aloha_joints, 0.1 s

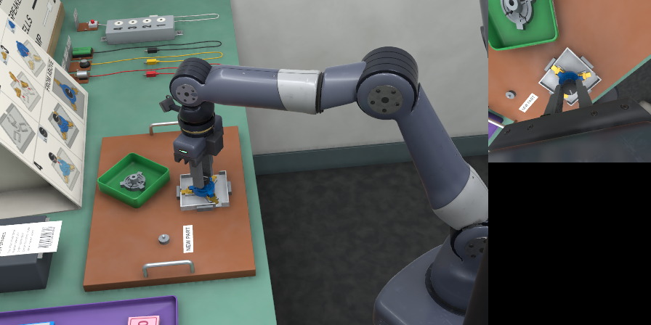R joints -40 39 52 0 89 -166, 476 347 65, 0 1 -100, 43 -90 -1, 26. Torso joints 282. Base. Camera -373 848 934, 62 -44 -65, -61 -79 -5
[-0.692, 0.673, 0.903, 0.005, 1.559, -2.897, 0.24, 0.282, 0.000, 0.000, 0.000]

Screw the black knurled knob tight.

[-0.692, 0.673, 0.905, 0.004, 1.558, -2.914, 0.14, 0.282, 0.000, 0.000, 0.000]
